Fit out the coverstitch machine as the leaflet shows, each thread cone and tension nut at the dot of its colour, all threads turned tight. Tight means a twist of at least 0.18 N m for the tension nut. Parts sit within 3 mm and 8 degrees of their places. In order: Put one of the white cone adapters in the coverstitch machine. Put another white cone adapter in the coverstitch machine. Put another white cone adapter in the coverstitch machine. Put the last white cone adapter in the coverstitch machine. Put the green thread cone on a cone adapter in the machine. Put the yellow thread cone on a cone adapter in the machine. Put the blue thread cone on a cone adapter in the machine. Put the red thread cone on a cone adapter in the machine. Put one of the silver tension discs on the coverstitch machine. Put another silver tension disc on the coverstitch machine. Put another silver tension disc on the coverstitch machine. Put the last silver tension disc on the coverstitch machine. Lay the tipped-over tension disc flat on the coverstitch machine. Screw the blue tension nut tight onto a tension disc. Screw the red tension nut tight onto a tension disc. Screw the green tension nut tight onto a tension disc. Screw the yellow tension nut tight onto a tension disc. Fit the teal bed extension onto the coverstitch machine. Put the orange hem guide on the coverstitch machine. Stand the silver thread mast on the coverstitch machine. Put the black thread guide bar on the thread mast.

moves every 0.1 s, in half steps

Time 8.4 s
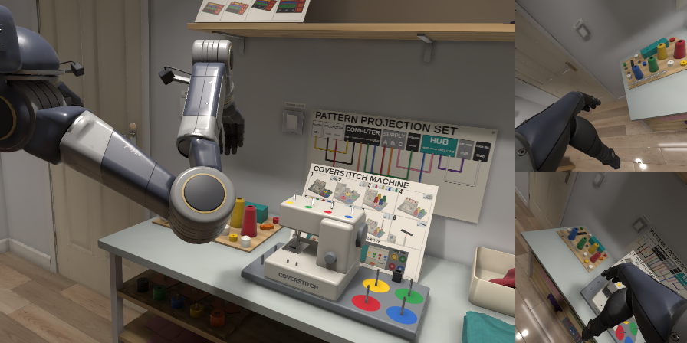C515 R478548468500600500517500599096t515488623i521606624m504606625r487607622l472604602e479550385 L372550521500600500483500401096t515512623i521394624m504394625r487393622l472396602e289503484

R497498497 L497498497
R493492503 L484498500500498500500
R485482513 L464498504500492500500
R467484528 L439500507500486500500
R451498546 L416500510500482500500
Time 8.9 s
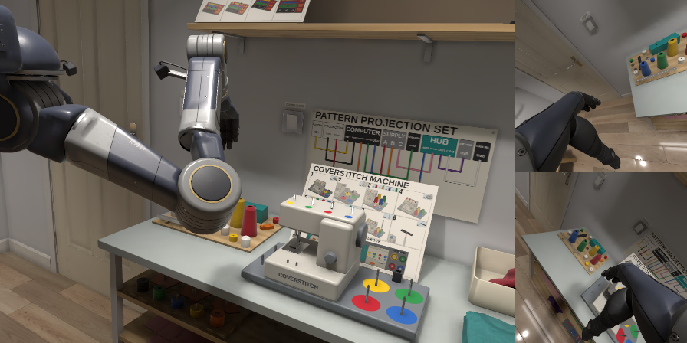C515 R473546472500600500517500599096t515488623i521606624m504606625r487607622l472604602e480547389 L363550523499600500491500400096t515512623i521394624m504394625r487393622l472396602e283502482

R442506557 L402500509500480498500
R440506556 L399500504500478500500
R451506545e503488544 L400498498500478500500e437522472
R466506531 L401498492500478500500e439538472
R480502518 L400500488500476500500e442532467
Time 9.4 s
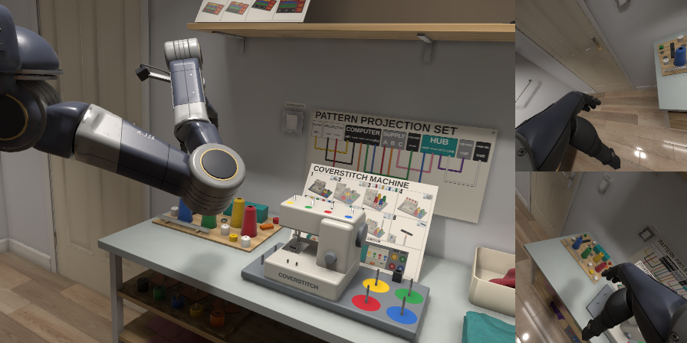C515 R461548485500600500517500599096t515488623i521606624m504606625r487607622l472604602e481544402 L338550524500600500510500400096t515512623i521394624m504394625r487393622l472396602e264506474

L401498484500476502500e443522461
L404498479500476502500
L409500476500478500500
L425500477500482500500
L447498480500486500500
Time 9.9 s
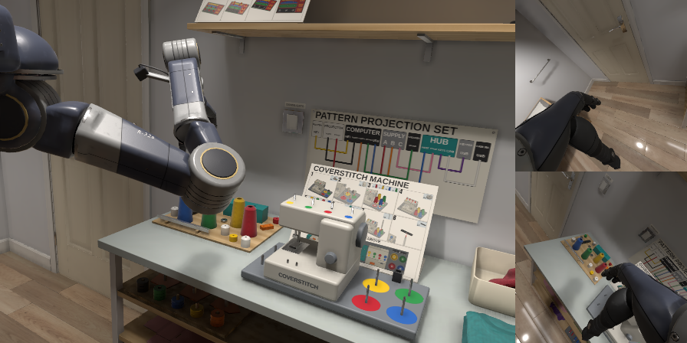C515 R460548486500600500517500599096t515488623i521606624m504606625r487607622l472604602e481544403 L313550518500600500531500405096t515512623i521394624m504394625r487393622l472396602e249509460

L470498487500490502500
L489500495
hold
hold
hold
hold
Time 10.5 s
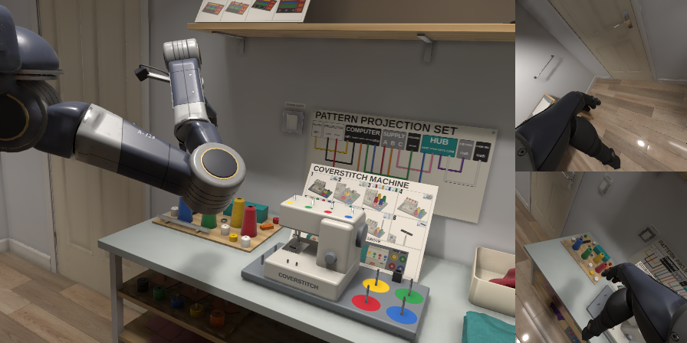C515 R460548486500600500517500599096t515488623i521606624m504606625r487607622l472604602e481544403 L309550517499600500535500406096t515512623i521394624m504394625r487393622l472396602e247508458

L499498496
R497498495 L499498496
L499498496
R499498496
hold
R498498498
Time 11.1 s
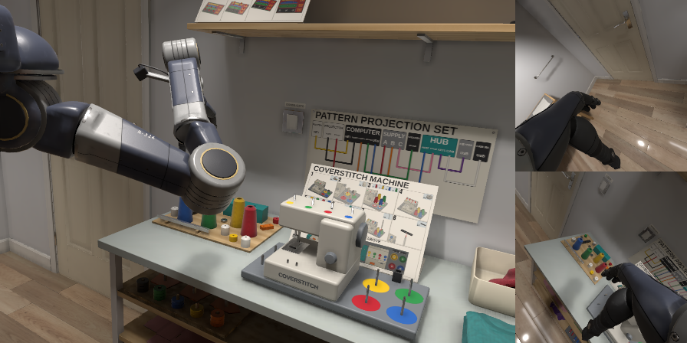C515 R460548485500600500517500599096t515488623i521606624m504606625r487607622l472604602e481544403 L309549517499600500535500406096t515512623i521394624m504394625r487393622l472396602e247508458

Le499512504
Le502532511
Le503540513
Le505540513
hold
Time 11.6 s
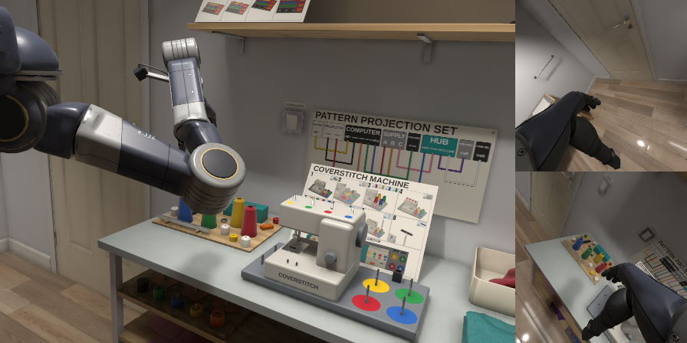C515 R460548485500600500517500599096t515488623i521606624m504606625r487607622l472604602e481544403 L309549517500600500535500406096t515512623i521394624m504394625r487393622l472396602e248516460

L498498498
hold
hold
hold
hold
B503499500
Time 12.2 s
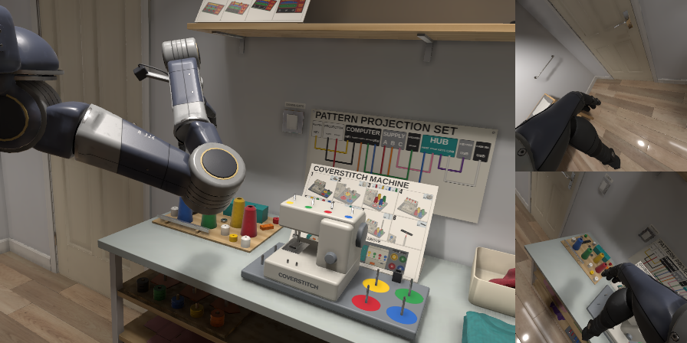C515 R460548485500600500517500599096t515488623i521606624m504606625r487607622l472604602e481544403 L309549517499600500535500406096t515512623i521394624m504394625r487393622l472396602e248516460

B510496499
B519492499
B527489498
B535486498
B542483497
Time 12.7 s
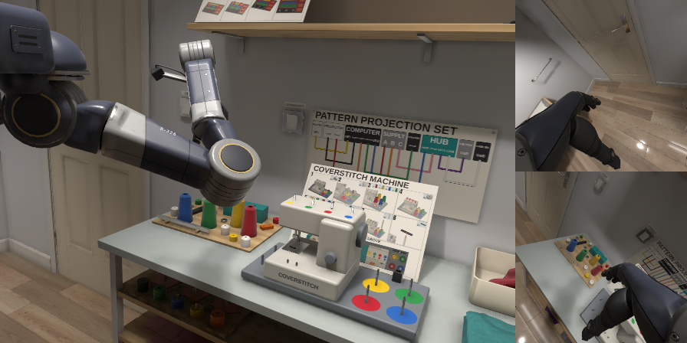C515 R468548498500600500517500598096t515488623i521606624m504606625r487607622l472604602e488544413 L317549530500600500534500406096t515512623i521394624m504394625r487393622l472396602e255516472

B547481497
B550479497
B552478497
B553478497
B552479497
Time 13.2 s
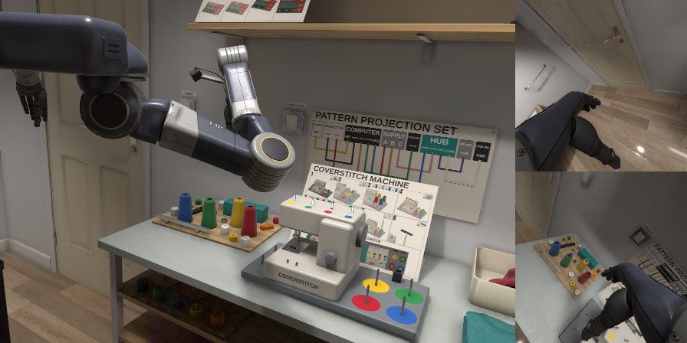C515 R485548520500600500518500598096t515488623i521606624m504606625r487607622l472604602e505544437 L334549554499600500533500406096t515512623i521394624m504394625r487393622l472396602e272516499

B550480497
B547481497
B542483497
B536485498
B529488498
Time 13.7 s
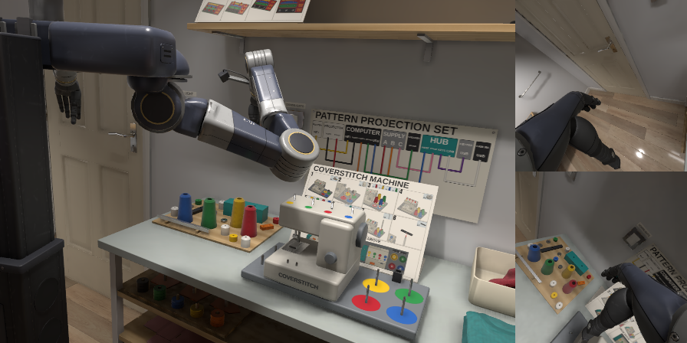C515 R502549543500600500519500598096t515488623i521606624m504606625r487607622l472604602e519544458 L352549579499600500532500405096t515512623i521394624m504394625r487393622l472396602e288516522

B521492498
B512496499
L493498494500500498500
hold
hold
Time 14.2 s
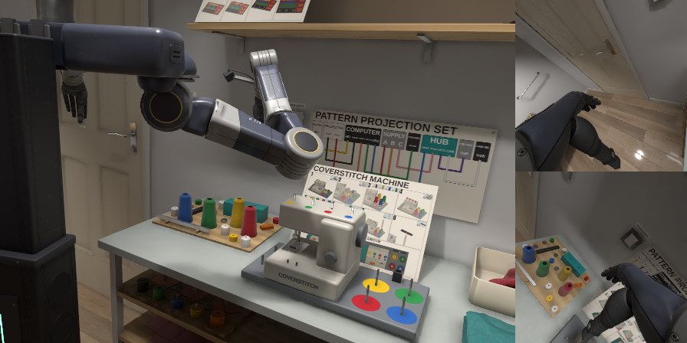C515 R504548547500600500520500598096t515488623i521606624m504606625r487607622l472604602e523544463 L354549583500600500532500405096t515512623i521394624m504394625r487393622l472396602e291516528

hold
hold
L503502503
hold
hold
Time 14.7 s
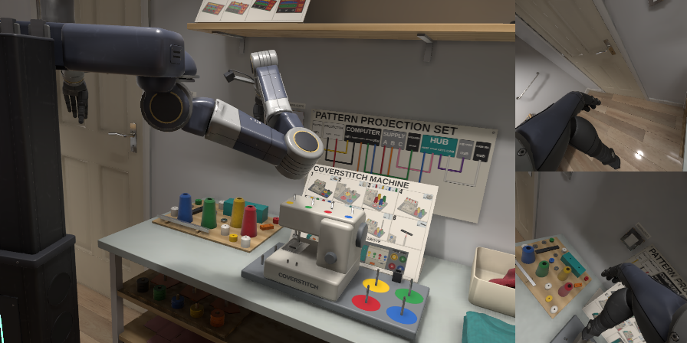C515 R505548547500600500520500598096t515488623i521606624m504606625r487607622l472604602e523544464 L354549583500600500532500405096t515512623i521394624m504394625r487393622l472396602e291516528

hold
hold
hold
hold
hold
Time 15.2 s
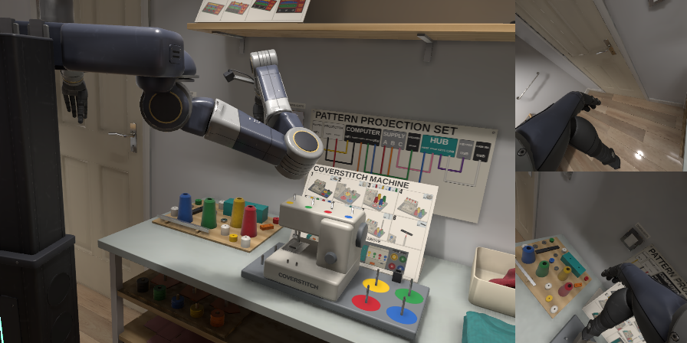C515 R505548547500600500520500598096t515488623i521606624m504606625r487607622l472604602e523544464 L354549583500600500532500405096t515512623i521394624m504394625r487393622l472396602e291516528

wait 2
R498500498 L498500498
R498508498e500508502 L498508498e502508502
R498520498e500520502 L498520498e502522502
R498532498e500534502 L500534498e502534502
R500544498e498544500 L500544498e500540500
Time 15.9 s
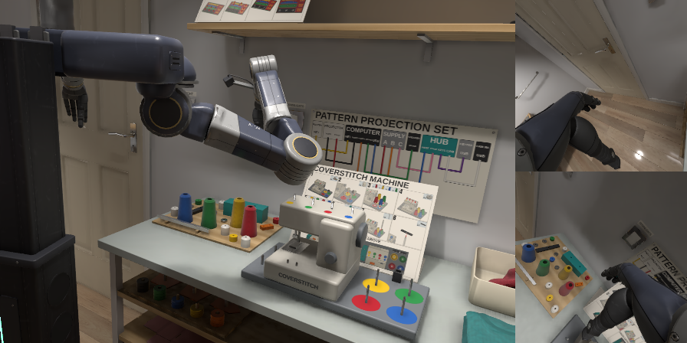C515 R504553547500600500520500598096t515488623i521606624m504606625r487607622l472604602e523549463 L354554583500600500532500405096t515512623i521394624m504394625r487393622l472396602e291521528

R500546498e498546500 L498546498e500544500
R498540498e500540502 L498540498e500542500
R498536498e502538502 L498538498e502540502
R498540498e500540502 L498540498e502540502
R498538498e500538502 L498536498e502538502
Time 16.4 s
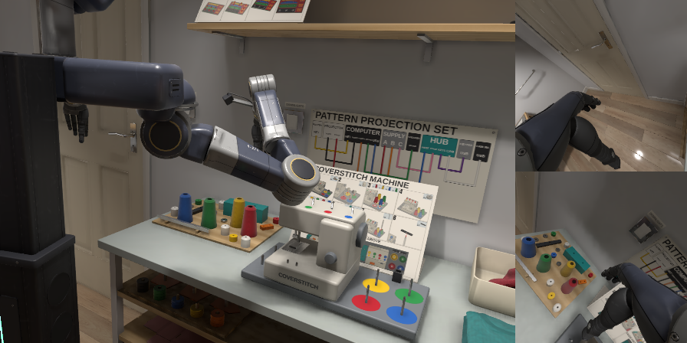C515 R504565547500600500520500598096t515488623i521606624m504606625r487607622l472604602e522561463 L354566583500600500532500405096t515512623i521394624m504394625r487393622l472396602e291533528

R498534498e502536502 L500534498e502536502
R500538498e500540502 L500540498e502540502
R500536498e500538502 L498536498e502538502
R498536498e500536502 L498534498e502536500
R498536498e502536502 L498536498e502538500
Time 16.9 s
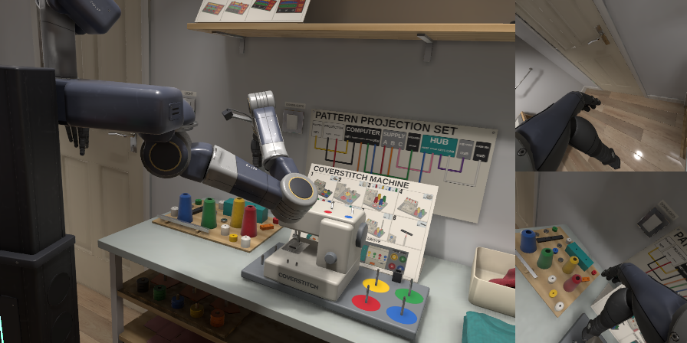C515 R504576547500600500520500598096t515488623i521606624m504606625r487607622l472604602e522572463 L354577583500600500532500405096t515512623i521394624m504394625r487393622l472396602e291543528

R498532498e503534505 L498534498e502538502
R498522498e503526507 L498522498e503532503
L500508498
hold
L498500498
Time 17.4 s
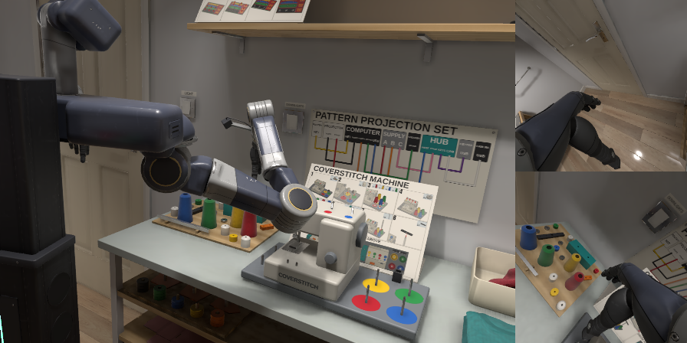C515 R504581547500600500520500598096t515488623i521606624m504606625r487607622l472604602e523577464 L354582583500600500532500405096t515512623i521394624m504394625r487393622l472396602e292549528

hold
hold
hold
Rr500499500
Ri501500500m501500500r500482501l500495503
Ri502500500r501452490l503467506
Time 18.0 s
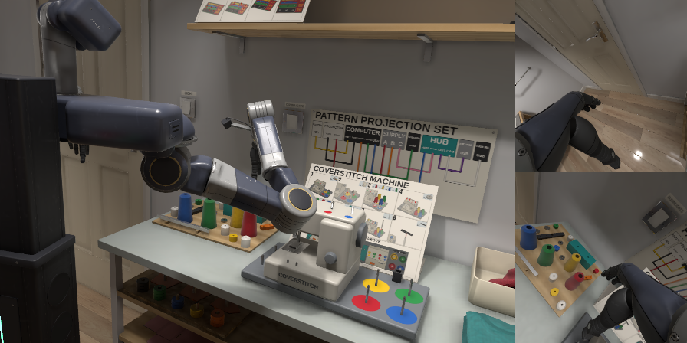C515 R504581547500600500520500598096t515488623i522605624m504606625r488596623l472601604e523577464 L354582583500600500532500405096t515512623i521394624m504394625r487393622l472396602e291550528

Rm502500500r502437461l507440489
Ri502500500r502455449l507442460
Rr502481459l502469454
Rr501497482l501494468
Rr500499496l501500491
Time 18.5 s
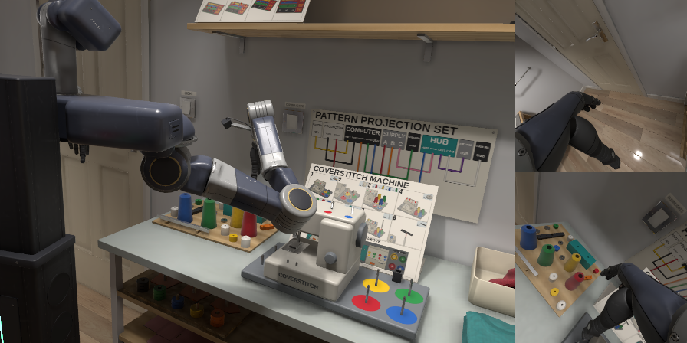C515 R504581547500600500520500598096t515488623i524605624m506606625r490540570l478539562e523577464 L354582583500600500532500405096t515512623i521394624m504394625r487393622l472396602e291550528

R498498500t500503501i500494501m500497500r500500495l501500496
R485492511t500511501i500485501m500488500
R470482524t500511501i500486501m500488500
R452478543500498500500t500513500i500489500m500488500
R436480556500496500500t500511500i500489500m500488500
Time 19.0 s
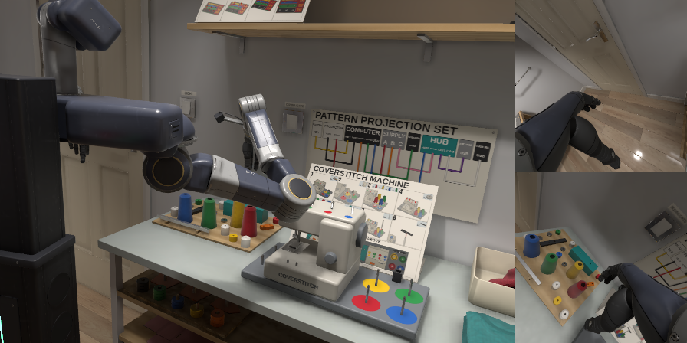C515 R496578554500600500519500598074t515502624i524589626m506592625r490540566l479539560e523573472 L354582583500600500532500405096t515512623i521394624m504394625r487393622l472396602e291550528

R427484562500494500500t500513500i500489500m500488500e489466579
R424488565500492500500t500514500i500489500m500488500e482468580
R422496565502492500500t500512500i500495500m500488500e474476578
R423504563502492500500t500503500i500495500m500495500e469486573
R423514559502490498500t500502500m500495500e467490566
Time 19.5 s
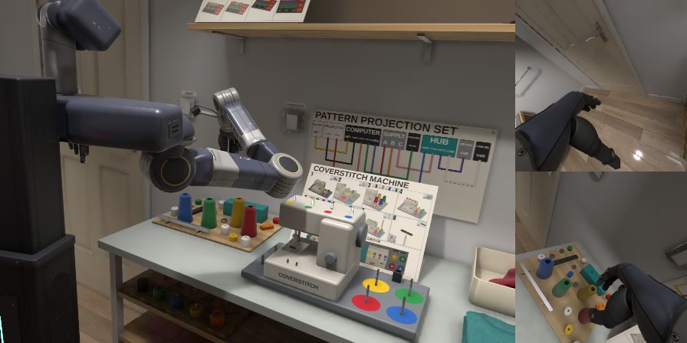C515 R475577573500600500511501599045t515516624i524576626m506576625r490540566l479539560e517566493 L354582583500600500532500405096t515512623i521394624m504394625r487393622l472396602e291550528

R422524556502490500500m500498500
R423530553500490500500t501514498i499493499m500492498r500500498l500500498
R421536550500488500500t500502500i500498500m500499500r500501500l500500499
R422542546502488500500i500501500l500500501
R425546543502490500500t499495501r500500501l500500501e458512542
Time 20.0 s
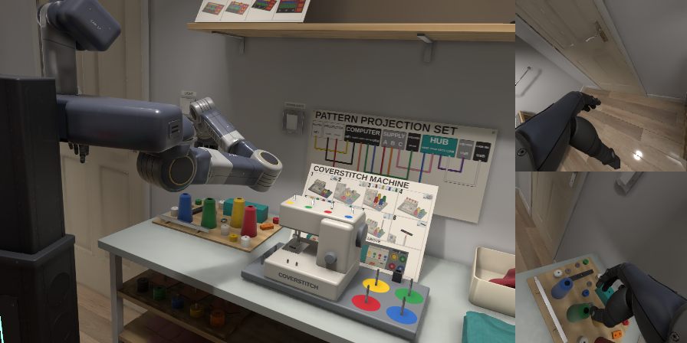C515 R455586586500600499501501600037t515521624i524572625m506573625r490540566l479539559e505567509 L354582583500600500532500405096t515512623i521394624m504394625r487393622l472396602e291550528

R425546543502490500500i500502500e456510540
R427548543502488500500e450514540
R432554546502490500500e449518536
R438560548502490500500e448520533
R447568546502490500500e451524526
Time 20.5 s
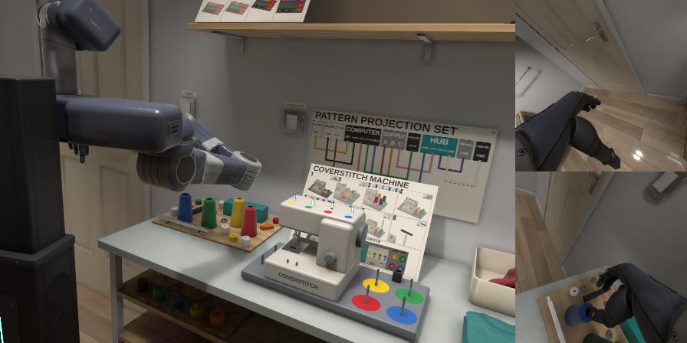C515 R434603601500600499490501600041t515519625i524574626m506574625r490540566l479539560e492571520 L354583583500600500532500405096t515512623i521394624m504394625r487393622l472396602e291550528

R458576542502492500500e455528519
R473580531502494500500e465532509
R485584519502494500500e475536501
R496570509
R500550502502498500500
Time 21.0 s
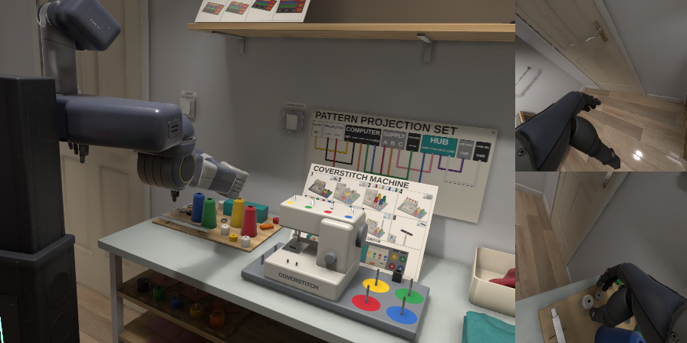C515 R428624608500600500485500599041t515519625i524574626m506574625r490540566l479539560e483579522 L354582583500600500532500405096t515512623i521394624m504394625r487393622l472396602e291550528

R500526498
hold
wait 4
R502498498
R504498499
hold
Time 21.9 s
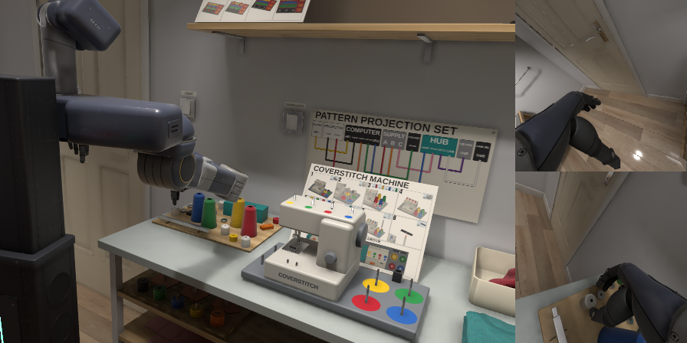C515 R428626608500600500485500599041t515519625i524574626m506574625r490540566l479539560e483581521 L354582583500600500532500405096t515512623i521394624m504394625r487393622l472396602e291550528

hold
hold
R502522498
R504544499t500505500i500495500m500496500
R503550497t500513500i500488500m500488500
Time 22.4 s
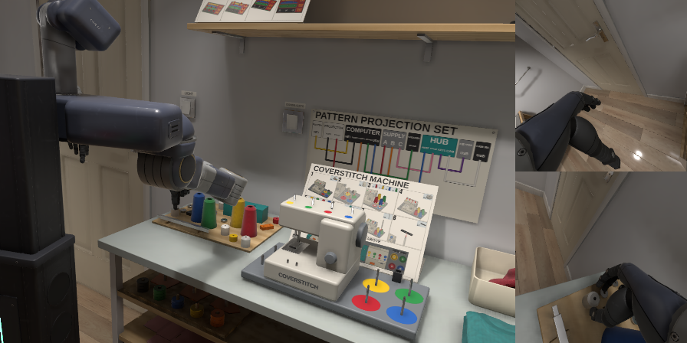C515 R429632608500600500485500599036t515521625i524572626m506572625r490540566l479539560e483584520 L354582583500600500532500405096t515512623i521394624m504394625r487393622l472396602e291550528

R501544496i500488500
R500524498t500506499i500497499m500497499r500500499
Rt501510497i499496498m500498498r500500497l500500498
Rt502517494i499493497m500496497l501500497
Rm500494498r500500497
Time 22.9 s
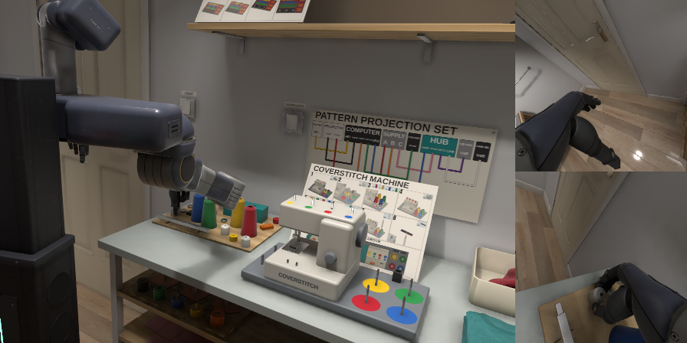C515 R429637608500600501484500599022t514529624i524567625m506565624r490540564l479539557e482586520 L354582583500600500532500405096t515512623i521394624m504394625r487393622l472396602e291550528

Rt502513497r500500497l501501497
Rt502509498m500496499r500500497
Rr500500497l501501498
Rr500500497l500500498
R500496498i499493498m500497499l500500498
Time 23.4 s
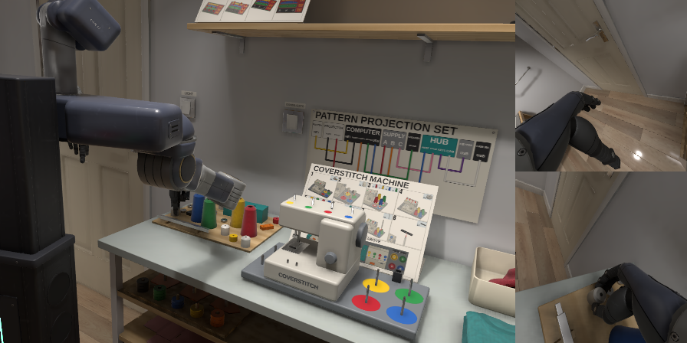C515 R429637608500600500485500599022t515529624i524567625m506564624r490540559l479540554e482586520 L354582583500600500532500405096t515512623i521394624m504394625r487393622l472396602e291550528

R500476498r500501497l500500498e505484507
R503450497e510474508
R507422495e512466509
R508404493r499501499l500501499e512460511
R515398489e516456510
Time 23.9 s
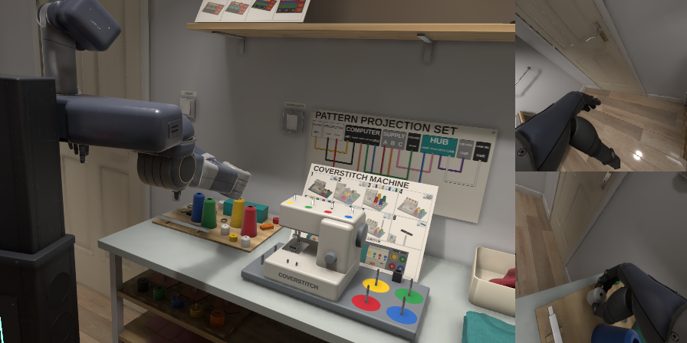C515 R430618607500600501485499599022t515529624i524567625m506564624r490541557l479541552e485579521 L354582583500600500532500405096t515512623i521394624m504394625r487393622l472396602e291550528

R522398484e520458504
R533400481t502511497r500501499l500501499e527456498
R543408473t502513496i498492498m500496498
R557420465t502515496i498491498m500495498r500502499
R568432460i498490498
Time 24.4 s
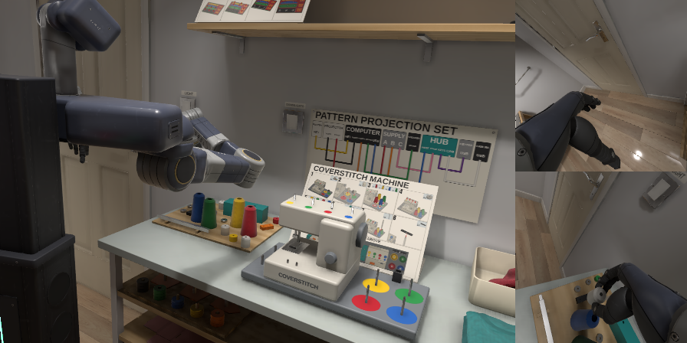C515 R442593601500600501485499599022t515529624i524567625m506564624r490543556l478542551e494569519 L354582583500600500532500405096t515512623i521394624m504394625r487393622l472396602e291550528

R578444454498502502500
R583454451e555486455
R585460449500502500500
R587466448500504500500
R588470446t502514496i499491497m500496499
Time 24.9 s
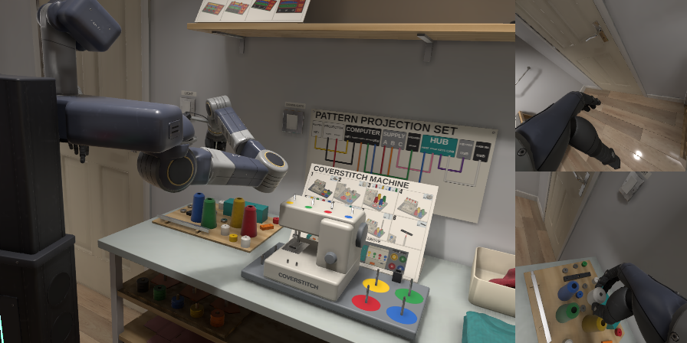C515 R465582587500600501487499599022t515529624i524567625m506564624r490543556l478542551e509567506 L354582583500600500532500405096t515512623i521394624m504394625r487393622l472396602e291550528

R588474446498502500500t503515496i499490497m500495499e541498444
R588476446498504500500e537496443
R588478446t502513497i499491498m500496499e534500440
R588482444500502500500t502510497i499493498m500497499
R588482444500504500500
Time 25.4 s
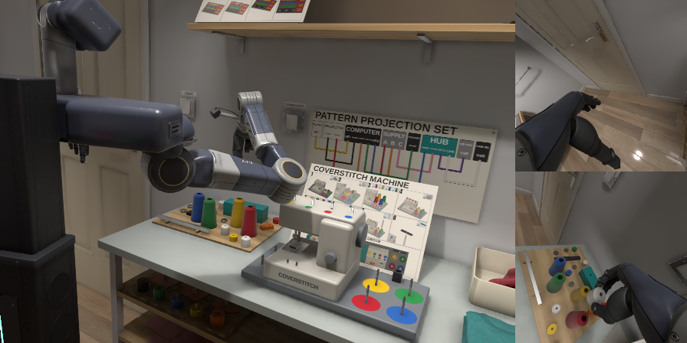C515 R490576572500600501490499600022t515529624i524567625m506564625r490543556l478542551e519568488 L354582583500600500532500405096t515512623i521394624m504394625r487393622l472396602e291550528

R586484443498504500500
R586486443498504500500i498493498e519500443
R588488444500504500500
R588488444500504498500
R587492441500504500500
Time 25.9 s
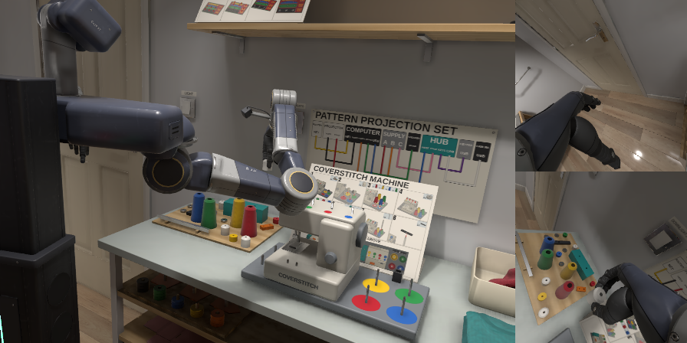C515 R515573556500600500494500600022t516529624i523567625m506564625r490543556l478542551e524569472 L354582583500600500532500405096t515512623i521394624m504394625r487393622l472396602e291550528

R587494441500504500500e505504448
R587496439e505498452
R585496439498504500500e503496458
R583498439e502494462
R585498439500504498500
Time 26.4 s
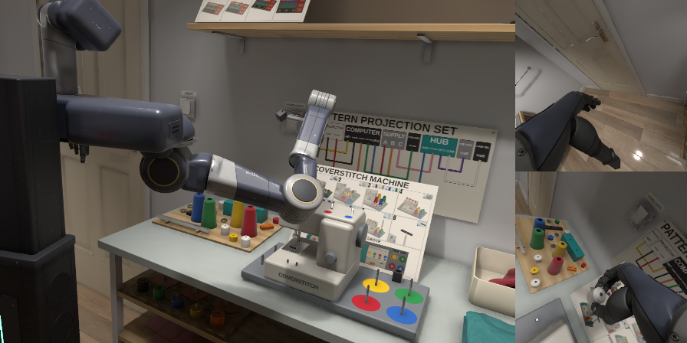C515 R540572540500600500497500600022t516529624i523567625m506564625r490543556l478542551e525569459 L354582583500600500532500405096t515512623i521394624m504394625r487393622l472396602e291550528

R583500439500504498500
R584502437500504500500
R582502436
R580504434498502500500t500510497m500498499e501482478
R580506434e501476478
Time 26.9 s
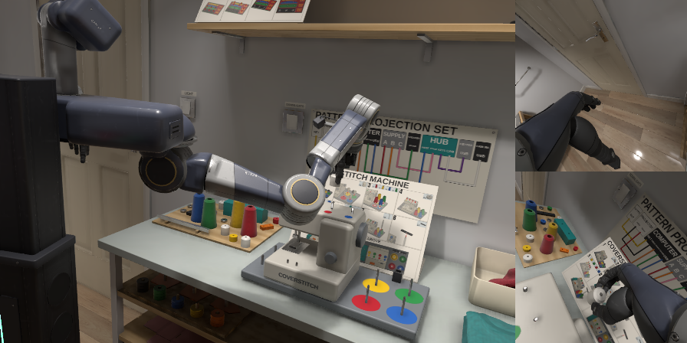C515 R564573522499600500500500600022t515529624i523567625m506564625r490543556l478542551e525567451 L354582583500600500532500405096t515512623i521394624m504394625r487393622l472396602e291550528

R578510433500502498500t500511497i499492498m500497499
R575514429500504498500t502513497m500496499
R571518428t502511498m500497499
R564526424t502510498i499493498
R554536422t502511497i499492498
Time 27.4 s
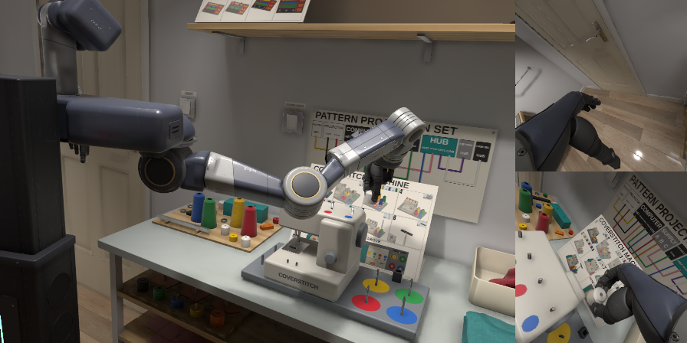C515 R582579505500600500502500600022t515529624i524567625m506565625r490543556l478542551e525562447 L354582583500600500532500405096t515512623i521394624m504394625r487393622l472396602e292550528

R537554426t502510497i499493498
R523570435
R509586451e488542471
R500596465
R497598479
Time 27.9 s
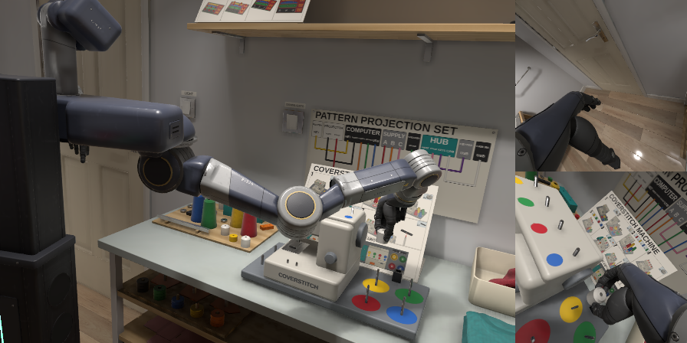C515 R589603488500600500502500600022t515529624i524567625m506564625r490543556l478542551e523571441 L354582583500600500532500405096t515512623i521394624m504394625r487393622l472396602e292550528

R496590489
R495572495
R497550497
R497524497
R496504499
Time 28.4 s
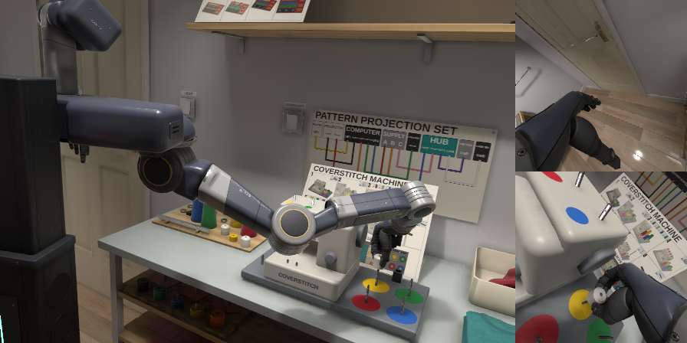C515 R588618487500600500502500600022t515529624i524567625m506564625r490543556l478542551e520580440 L354582583500600500532500405096t515512623i521394624m504394625r487393622l472396602e292550528

hold
hold
hold
hold
hold
R496496499
hold
R496498499
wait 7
R498500498
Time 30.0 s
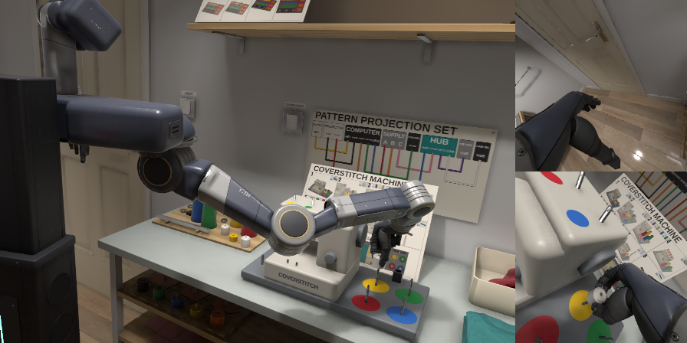C515 R588618488500600500502500600022t515529624i524567625m506564625r490543556l478542551e519581440 L354582583500600500532500405096t515512623i521394624m504394625r487393622l472396602e292550528

R499504494
R500506492
R500506492
R499508496
R498508498
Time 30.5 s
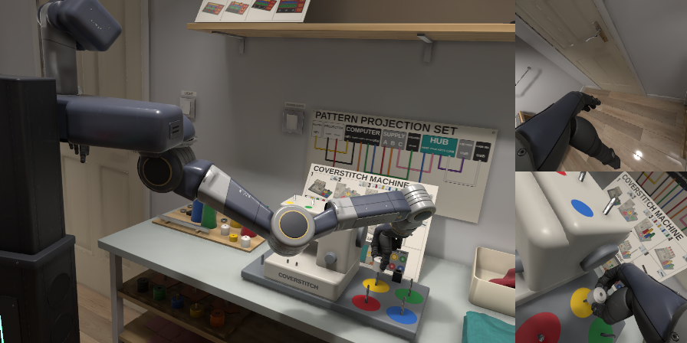C515 R588619486500600500502500600022t515529624i524567625m506564625r490543556l478542551e519581440 L354582583500600500532500405096t515512623i521394624m504394625r487393622l472396602e292550528

R498506500
hold
hold
hold
R498510500
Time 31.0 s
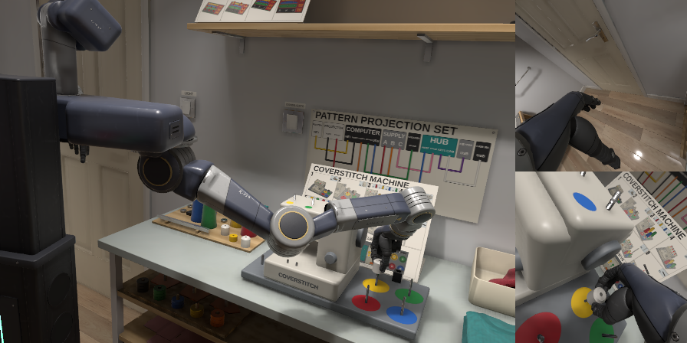C515 R588621487500600500502500600022t515529624i524567625m506564625r490543556l478542551e519582440 L354582583500600500532500405096t515512623i521394624m504394625r487393622l472396602e292550528

R498526500
R498534498
R498532498
R496528499e498506500
R496520499t501508499i499494499m500498500
